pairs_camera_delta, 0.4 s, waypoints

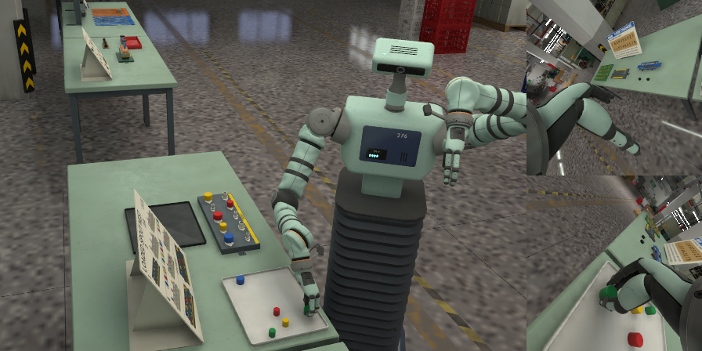R 132 383 1559, -5 90 44, 31 43 -85, 20, tips 13 22 104, 18 53 105, 3 54 105. L 456 -8 1348, -4 90 44, 20 -43 88, 81, tips 13 10 103, 18 -89 104, 3 -90 105. Base. Camera 1056, 4 -89 -44

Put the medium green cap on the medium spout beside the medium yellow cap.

R: position x=-15 y=-58 z=+10 rotation rx=+0.1 ry=+0.0 rz=+0.0 grip=-15 thumb thumb_x=+0 thumb_y=+8 thumb_z=-1 index index_x=+0 index_y=-6 index_z=-2 middle middle_x=+0 middle_y=-4 middle_z=-1 | L: position x=+0 y=+0 z=+0 rotation rx=-0.1 ry=+0.0 rz=+0.0 | base forward=+0 left=+0 turn_left=+0.0
